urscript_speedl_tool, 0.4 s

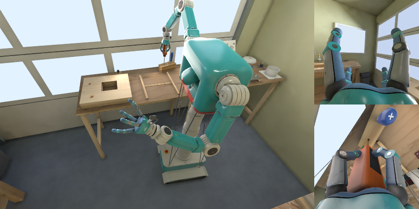R 99 682 1477, -3 100 2, 21 3 -98, 35, tips 0 -24 122, 25 0 121, 0 25 121, -23 0 122. L -135 491 423, -85 -51 10, 46 -65 61, 126, tips 0 73 123, 73 0 123, 0 -73 123, -73 0 123. Base. Camera 910, 2 70 71, 100 -3 0

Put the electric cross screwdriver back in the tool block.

speedl(in_tool([0.006, 0.005, 0.038, 0.00, 0.00, 0.00]), a=5) # right
rq_move(215) # right
set_thumb([0.000, 0.000, 0.000]) # right
set_index([0.000, 0.000, 0.000]) # right
set_middle([0.000, 0.000, 0.000]) # right
set_ring([0.000, 0.000, 0.000]) # right
speedl(in_tool([0.000, 0.000, 0.000, 0.00, 0.00, 0.00]), a=5) # left
rq_move(0) # left
set_thumb([0.000, 0.000, 0.000]) # left
set_index([0.000, 0.000, 0.000]) # left
set_middle([0.000, 0.000, 0.000]) # left
set_ring([0.000, 0.000, 0.000]) # left
set_base([0.000, 0.000, 0.000])
